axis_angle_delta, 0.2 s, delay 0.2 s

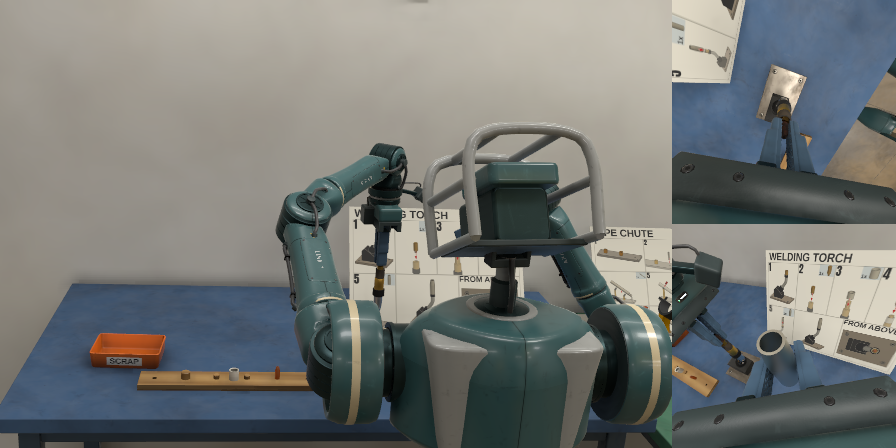R 546 -82 295, 71 44 -54, 53 -85 1, 25. L 557 91 232, -1 0 -100, -99 -11 1, 8. Base. Camera -1068 371 766, 96 -11 -27, -10 -99 5

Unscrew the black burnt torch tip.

right position: 0.0 0.0 0.0; gripper: 0.0
left position: 0.1 -0.1 0.1; rotation: 0.00 0.00 1.00 49.7; gripper: 0.0
base: 0.0 0.0 0.0
